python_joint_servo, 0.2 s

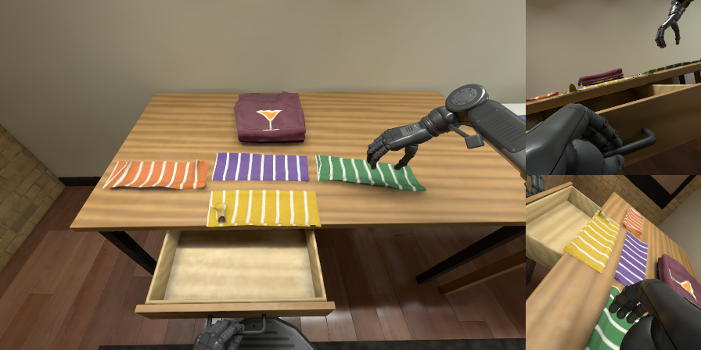R joints 78 52 -72 58 116 -84 -81, 536 -364 922, 0 0 -100, 12 99 0, 53, tips 15 13 124, 21 81 125, 4 81 125, -12 81 121, -28 84 109. L joints -15 45 -77 112 -100 -57 138, 150 61 716, 48 -53 -70, -82 1 -57, 4, tips 15 -41 123, 21 -63 126, 2 -57 127, -12 -52 122, -29 -56 110. Torso joints 285. Base. Head 0 46. Camera 96 -2 1378, 66 0 -75, 0 -100 0
right.servo_j([1.358, 0.911, -1.252, 1.007, 2.016, -1.463, -1.415])
right.gripper.move(0.053)
right.move_thumb(0.015, 0.013, 0.124)
right.move_index(0.021, 0.081, 0.125)
right.move_middle(0.004, 0.081, 0.125)
right.move_ring(-0.012, 0.081, 0.121)
right.move_little(-0.028, 0.084, 0.109)
left.servo_j([-0.259, 0.790, -1.351, 1.949, -1.751, -0.996, 2.416])
left.gripper.move(0.004)
left.move_thumb(0.015, -0.041, 0.123)
left.move_index(0.021, -0.063, 0.126)
left.move_middle(0.002, -0.057, 0.127)
left.move_ring(-0.012, -0.052, 0.122)
left.move_little(-0.029, -0.056, 0.110)
torso.move(0.285)
base.move(0.000, 0.000, 0.000)
head.move(0.000, 0.799)

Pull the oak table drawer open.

right.servo_j([1.358, 0.910, -1.252, 1.004, 2.016, -1.464, -1.417])
right.move_index(0.021, 0.080, 0.125)
right.move_ring(-0.012, 0.082, 0.121)
right.move_little(-0.028, 0.083, 0.109)
left.servo_j([-0.263, 0.795, -1.347, 1.959, -1.745, -1.001, 2.411])
left.gripper.move(0.005)
left.move_thumb(0.015, -0.040, 0.123)
left.move_index(0.021, -0.064, 0.125)
left.move_middle(0.002, -0.058, 0.127)
left.move_ring(-0.012, -0.054, 0.122)
left.move_little(-0.029, -0.057, 0.110)
